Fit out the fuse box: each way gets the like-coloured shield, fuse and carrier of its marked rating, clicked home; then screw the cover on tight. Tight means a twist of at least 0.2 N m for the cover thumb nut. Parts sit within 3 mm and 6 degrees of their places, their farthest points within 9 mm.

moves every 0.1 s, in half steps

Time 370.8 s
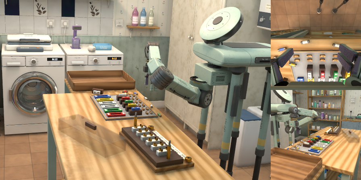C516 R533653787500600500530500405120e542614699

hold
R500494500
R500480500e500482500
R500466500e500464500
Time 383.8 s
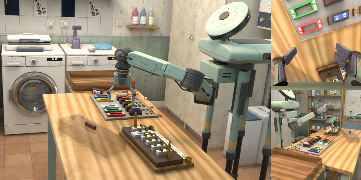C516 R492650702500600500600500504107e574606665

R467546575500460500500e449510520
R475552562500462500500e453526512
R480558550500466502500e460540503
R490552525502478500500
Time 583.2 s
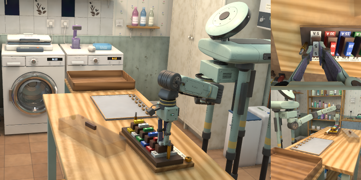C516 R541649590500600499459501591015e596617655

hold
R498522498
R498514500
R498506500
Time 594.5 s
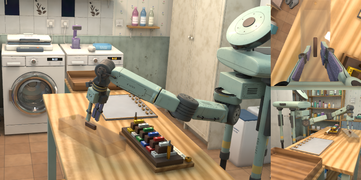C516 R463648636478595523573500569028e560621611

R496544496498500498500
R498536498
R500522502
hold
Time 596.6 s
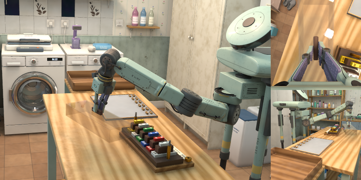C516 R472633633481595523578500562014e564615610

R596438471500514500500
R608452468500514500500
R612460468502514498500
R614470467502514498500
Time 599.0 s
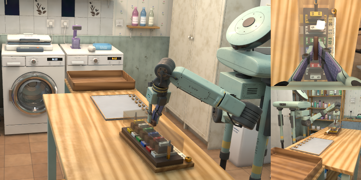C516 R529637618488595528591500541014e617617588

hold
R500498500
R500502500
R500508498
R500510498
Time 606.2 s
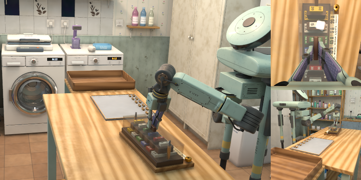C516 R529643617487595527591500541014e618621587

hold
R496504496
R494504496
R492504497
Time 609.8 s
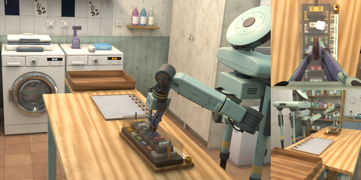C516 R529643617487595528591501540014e618621587

R500506500
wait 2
R502504500
R504504500
R504504498
R504504498
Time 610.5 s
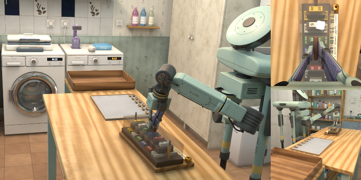C516 R529643617487595528592501540014e619621587

R506504498
hold
R506504494
R508504493
R509504491
hold
R507502491
R504498494
R500496496
R496498498
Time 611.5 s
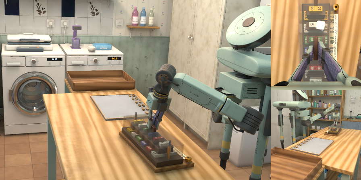C516 R529643617487595528591501540014e619622587

R496502500
R498504500
R498506500
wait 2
R498504502
R500504502
hold
R500504498
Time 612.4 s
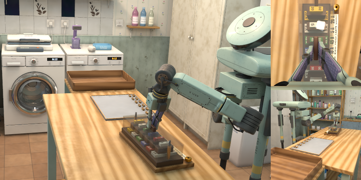C516 R529643617487595528591501541014e618621587

R498504498
R498504496
R498504494
R497506492
R495504492
R493504490
R491504489
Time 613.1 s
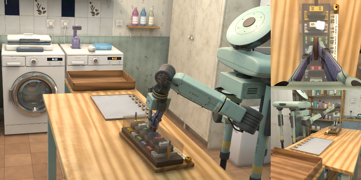C516 R529643617487595528591500540014e618622587

R493506490
R495506492
R498504496
R502504500
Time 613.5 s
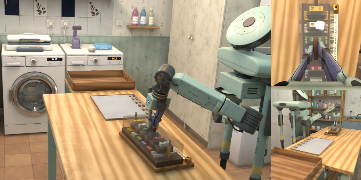C516 R529643617487595528592500540014e618622587

R504504504
R506504506
R504504506
hold
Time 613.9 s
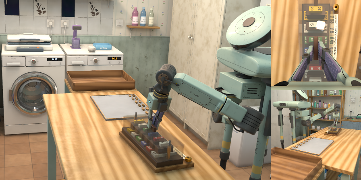C516 R529643617486595527591501541014e619622587

hold
R500504502
hold
R498504502
hold
R496504502
R494504502
hold
R494504500
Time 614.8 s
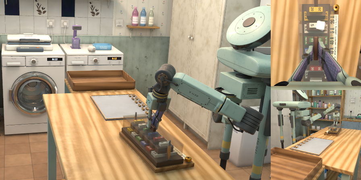C516 R529643617487595528591501540014e618622587

R494506502
hold
R492504505
R492504507
R491504509
hold
R494506506
R498504504
R502504502
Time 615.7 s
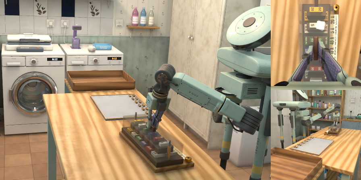C516 R528643617487595528591501540014e618621587

R504506500
R506504498
hold
R502504496
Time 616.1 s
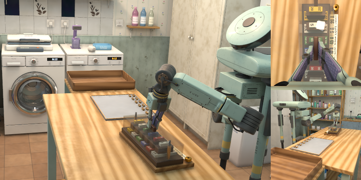C516 R529643617487595527591501540014e619622587

hold
R500504498
R500504500
R500504502
R500504504
R500504506
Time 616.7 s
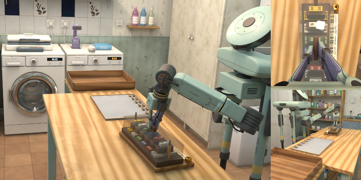C516 R529643617487595527591501540014e619622587

R503504508
R503504508
R503504508
R505504510
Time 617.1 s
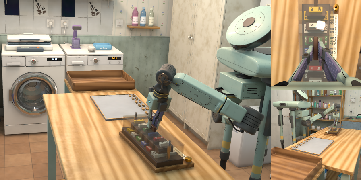C516 R529643617486595527591501541014e619622587

R509504511
hold
R507504508
R504504506
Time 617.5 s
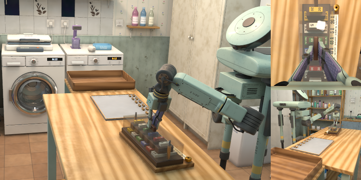C516 R529643618486595527591502541014e619622587

R500504502
R496504498
R494504496
R494504494
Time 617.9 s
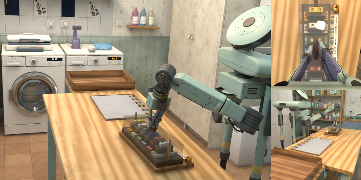C516 R529643617486595528592501540014e618622587

hold
hold
hold
R500504498
hold
hold
R502504498
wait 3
R500498500500500500500
hold
hold
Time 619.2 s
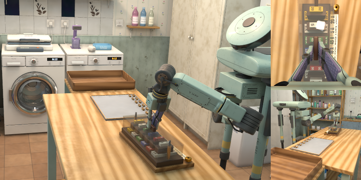C516 R529643617487595528591501540014e618622587

hold
R500500500500500500510
R500500500500500500508
hold
hold
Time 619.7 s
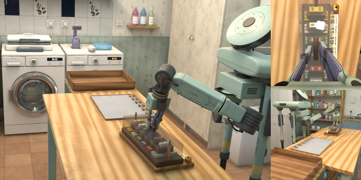C516 R529643617487595528591501540022e618622587

R500498500
R502490498
R502478500498500500500
R501466508498492498500
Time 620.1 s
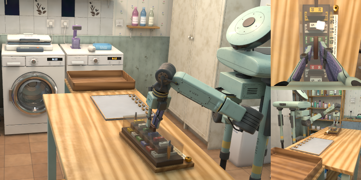C516 R529641617487595527591501541022e618621587

R501458520498484494516
R503464536497472490500
R502474550497466488500
R502484558497464486500
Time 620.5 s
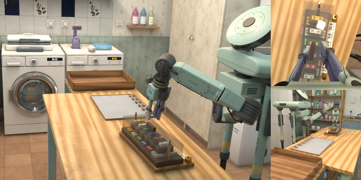C516 R529634623488597523583497556034e617612590

R503488562497462486500
R503492564497462488500e483470515
R503494562497462490500e477484510
R503496562497462490500e468494506
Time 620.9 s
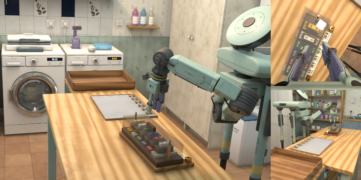C516 R530632636491598518565492576038e613605593

R503496562497462490500e467488511
R503500564495462490500e461492509
R503504562495462490500e454500507
R504512560495460490500e454502507
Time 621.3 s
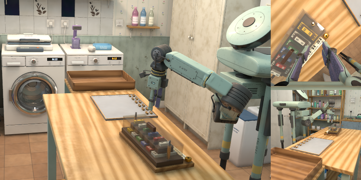C516 R530632649493599513542491590038e605603595

R502518558495460492500e457502509
R502526554495462492500e461498511
R502536550495462492500e458508507
R503546542495460492500e462512505
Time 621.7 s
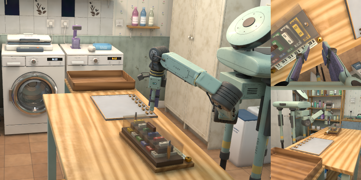C516 R531637660496600508515493599038e597603597

R502552532496460494500e464522501
R502558524494460494500e470520500
R501560516494462494500e476514502
R501558510494464496500e480516499
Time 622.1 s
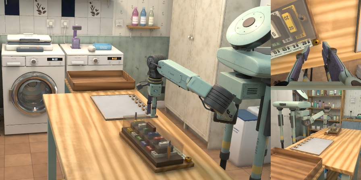C516 R531649666499600503486497599038e590606598

R500552504496468498500e480524497
R500542502496478498500e486522495
R500530500
R500514500500498500500
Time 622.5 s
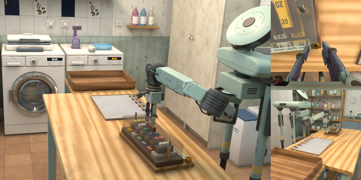C516 R531658666501600500471500596038e587610597

hold
hold
R500502500
R500514500
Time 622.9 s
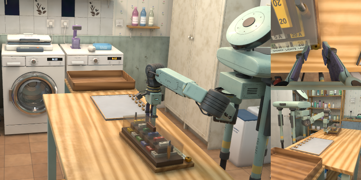C516 R531659666500600500471500596038e587611597

R500526500500498500500
R500530500
R500528502
R500516502500500502500
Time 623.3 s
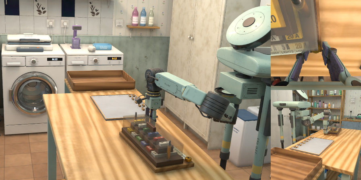C516 R531665667500600500470500595038e587612596

R500506500
hold
R500500500500500500479
hold
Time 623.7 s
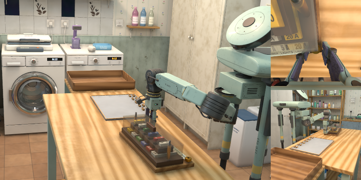C516 R531665667500600500470500595037e587613596

hold
hold
hold
hold
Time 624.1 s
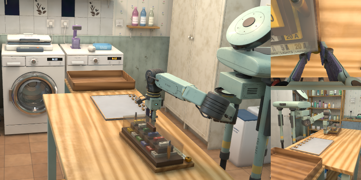C516 R531665667500600500470500595025e587613596

hold
hold
R500496500500500500490
R500486500
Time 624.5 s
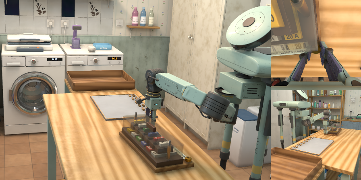C516 R531665667500600500470500595025e587613596

R500468500
R500440500
R500418500
R500420498500494500500
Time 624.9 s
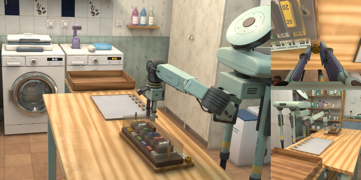C516 R531652667499600500469500595024e588608598

R498436498500486498500
R490448495500476498500
R481454491500466500500e491486513
R473464486500460500500e482504505
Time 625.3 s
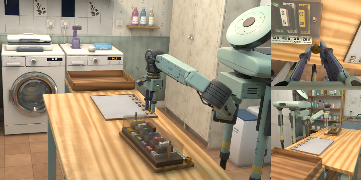C516 R529641665500600500452500588024e589602601

R466472480500460500500e483498509
R460478477498460500500e493484513
R458482475498460500500
R456488475498460502500e489490513
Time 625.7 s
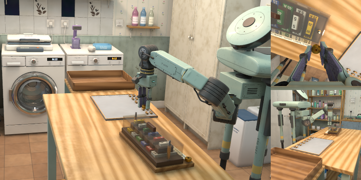C516 R521637660501600500429501571024e586600603

R454492475500460502500e476510506
R456496477500462502500e476514504
R462502479500466500500
R477512486498478500500
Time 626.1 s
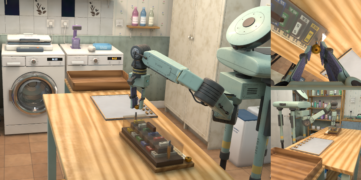C516 R512636656500600500413500550024e582602605

R490516495500490500500
R498514500500496500500
hold
hold
hold
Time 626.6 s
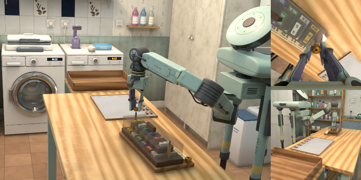C516 R512639656500600500412500548024e581602605

R500502500
R500506500
R502508500
R502510500
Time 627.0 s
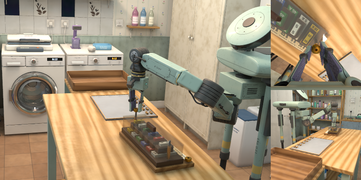C516 R512640656500600500412500548024e582602604

R500510500
R500510500
R500510500
R500512500
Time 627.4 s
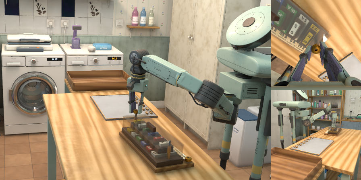C516 R512642656500600500412500548024e582603604

R500512500
R500510500
R500506500
hold
hold
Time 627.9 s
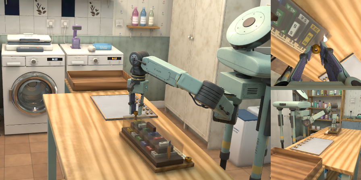C516 R512643655500600500412500548024e582604603

R498504502500544500500
R498504502500586500500
R498504502502610500500
R498504502502614500500
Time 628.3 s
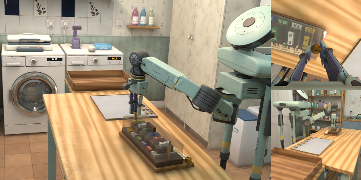C516 R512643655500600500444500583024e579609602

R498504502502612500500e490522495
R498504502502614500500e496512496
R500504502502610500500e500500500
R500504502502612498500e498506498
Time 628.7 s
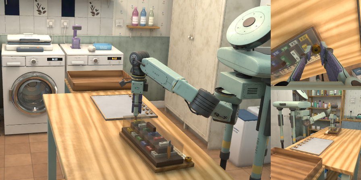C516 R512643655500600500518500598024e578612601

R500504502502612498500e500502500
R500504504502612498500e496506500
R500504504502612498500e500502500
R500504504502612498500e496506498
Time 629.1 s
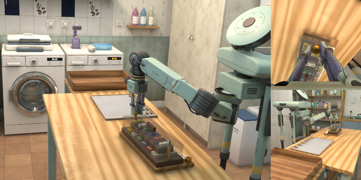C516 R512643655500600499582500557024e577612602

R500504502502612498500e498502500
R502504502502612498500e496506500
R502504502502614498500e500500500
R502504502502610496500e496504500
